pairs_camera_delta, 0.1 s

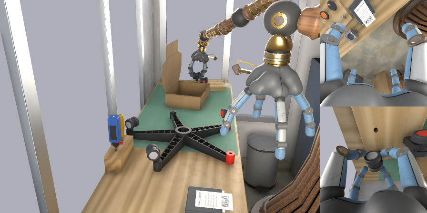R 267 -236 2191, -16 91 38, -81 10 -57, 66, tips 0 -42 178, 41 0 179, 0 43 178, -41 0 179. L 280 62 782, 2 92 39, 5 -39 92, 195, tips 0 110 179, 110 0 179, 0 -110 179, -110 0 179. Base. Camera 1491, -2 -92 -39

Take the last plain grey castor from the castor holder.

R: position x=+1 y=+0 z=+0 grip=-6 thumb thumb_x=+0 thumb_y=+4 thumb_z=+0 index index_x=-5 index_y=+0 index_z=+0 middle middle_x=+0 middle_y=-3 middle_z=+0 ring ring_x=+5 ring_y=+0 ring_z=+0 | L: position x=+0 y=+0 z=+0 | base forward=+0 left=+0 turn_left=+0.0
